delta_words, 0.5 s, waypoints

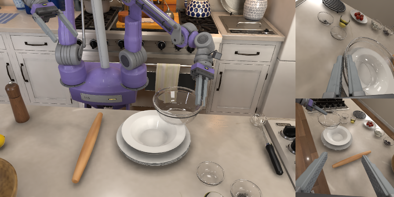R -290 315 859, 64 60 -49, -55 -9 -83, 80. L 188 504 725, -14 59 -80, -87 -46 -19, 9. Camera 661, 0 56 83, 100 -1 0

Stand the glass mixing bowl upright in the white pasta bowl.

R right 0 L left 77 down 20 near 38 cw 5 tipleft 1 close 9
